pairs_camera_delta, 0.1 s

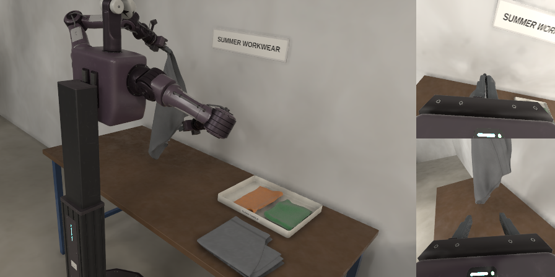R -103 -49 1776, -42 15 89, 89 -10 44, 63. L -213 -470 1908, 55 26 79, 78 16 -60, 3. Base. Camera 1757, 8 -93 -36

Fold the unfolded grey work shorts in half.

R: position x=-3 y=-5 z=+4 rotation rx=+0.0 ry=-0.9 rz=-0.3 | L: position x=-6 y=-4 z=+4 rotation rx=+3.8 ry=+1.5 rz=+5.1 grip=+2 | base forward=+0 left=+0 turn_left=+0.0
